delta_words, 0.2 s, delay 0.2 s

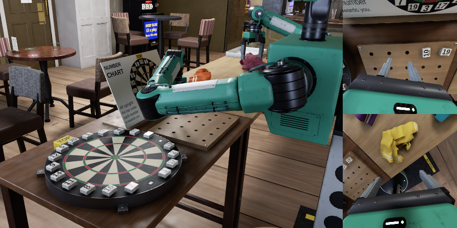R 415 294 1575, 0 100 0, 86 0 50, 110. L 22 468 1308, 0 100 -1, 69 0 72, 46. Base. Camera 545, 1 37 93, 100 -2 0

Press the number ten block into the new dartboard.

R right 0 L right 40 down 9 away 73 ccw 16 B500500500
